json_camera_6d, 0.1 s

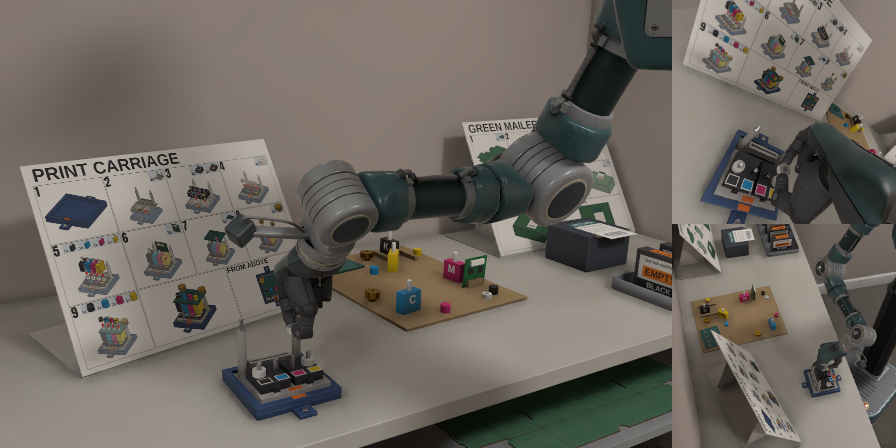R -51 139 884, -1 96 28, -34 -26 90, 4, tips 17 32 107, 18 60 108, 6 44 68, -10 41 61, -22 40 55. Base. Camera 445, 1 -97 -26
{"arm": {"position": [-0.051, 0.139, 0.884], "rotation": [-0.941, 0.080, -0.328, -0.338, -0.264, 0.903], "gripper": 0.004, "thumb": [0.017, 0.032, 0.107], "index": [0.018, 0.060, 0.108], "middle": [0.006, 0.044, 0.068], "ring": [-0.010, 0.041, 0.061], "little": [-0.022, 0.040, 0.055]}, "base": [0.000, 0.000, 0.000]}

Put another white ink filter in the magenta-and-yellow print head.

{"arm": {"position": [-0.052, 0.160, 0.888], "rotation": [-0.939, 0.078, -0.335, -0.343, -0.262, 0.902], "gripper": 0.001, "thumb": [0.018, 0.033, 0.106], "index": [0.018, 0.056, 0.106], "middle": [0.006, 0.044, 0.068], "ring": [-0.010, 0.041, 0.061], "little": [-0.021, 0.040, 0.055]}, "base": [0.000, 0.000, 0.000]}
